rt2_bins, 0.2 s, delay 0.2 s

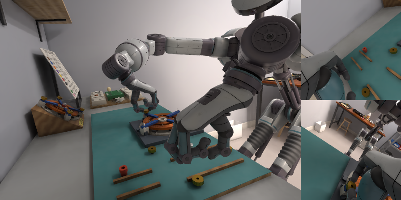R 717 -86 69, 0 -1 -100, -100 -2 0, 7, tips 24 38 132, 26 78 135, 9 54 87. L 738 358 88, -1 0 -100, -99 16 0, 19, tips 24 -31 133, 25 -86 135, 9 -54 93. Base. Camera 922 626 313, -30 -92 -25, -94 33 -9

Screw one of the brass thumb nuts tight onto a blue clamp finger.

0 129 128 128 127 128 39 255 128 128 128 128 128 128 128 128 126 128 128 128 128 128 128 214 128 128 128 128 128 128 128 128 128 128 128 128
